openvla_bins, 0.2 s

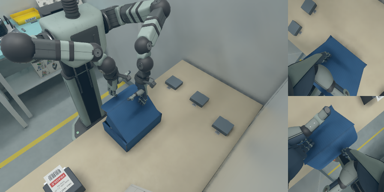R -99 -60 917, 50 -13 86, -52 75 41, 81, tips 12 -31 88, 18 110 90, 3 110 91, -11 111 88. L -43 37 875, -55 83 9, -42 -18 -89, 81, tips 13 31 89, 17 -110 90, 4 -111 91, -11 -109 89. Base. Camera 1710, 2 -65 -76

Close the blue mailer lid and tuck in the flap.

128 128 128 128 128 128 255 128 128 128 128 128 128 128 128 128 128 128 128 127 128 128 128 128 128 255 128 128 128 128 128 128 128 128 128 128 127 128 128 128 128
